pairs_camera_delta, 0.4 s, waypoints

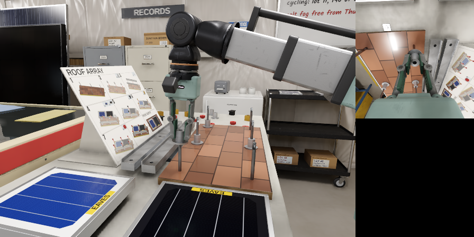R 7 33 586, -5 97 23, -96 -11 25, 21. Base. Camera 1157, 0 -98 -22

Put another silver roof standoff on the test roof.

position x=+0 y=+5 z=+1 rotation rx=-0.4 ry=+0.3 rz=-1.3 grip=-9
